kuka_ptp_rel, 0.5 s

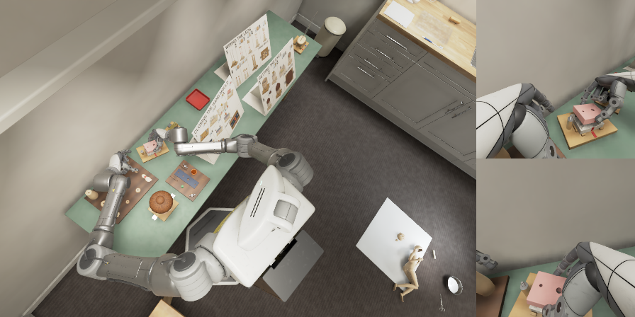R joints 33 19 -53 75 16 -44 91, 694 -16 825, 2 58 -81, 95 -27 -17, 32, tips 13 18 134, 18 83 136, 7 48 67, -11 46 60. L joints 40 42 -63 85 67 -24 38, 672 115 865, -16 -57 -80, -96 27 0, 63, tips 10 3 134, 16 -105 135, 7 -47 80, -11 -43 71. Torso joints 865. Base. Camera 147 204 2151, 12 -37 -92, -69 -70 19

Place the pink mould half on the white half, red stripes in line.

R: PTP_REL {A1 -0.28, A2 -1.54, A3 -1.56, A4 -0.63, A5 -8.00, A6 -2.31, A7 2.53}
R: GRIP(16.9)
R: SET_thumb({thumb_x 1.0, thumb_y 0.0, thumb_z 0.0})
L: PTP_REL {A1 0.01, A2 -0.02, A3 -0.02, A4 -0.06, A5 0.06, A6 0.03, A7 -0.06}
L: GRIP(63.0)
